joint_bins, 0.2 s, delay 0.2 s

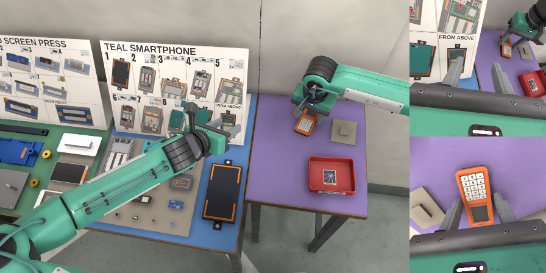R joints 84 19 -88 77 -96 88 -87, 670 -56 21, 0 -1 -100, 57 82 -1, 56. L joints 123 59 -133 122 63 -17 -126, 602 193 149, 60 -58 -56, -57 -80 22, 50. Torso joints 526. Base. Camera 150 190 937, 48 7 -88, -8 -99 -12

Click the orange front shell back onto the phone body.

131 129 130 130 130 131 129 130 128 128 128 128 128 128 128 115 128 128 128 128
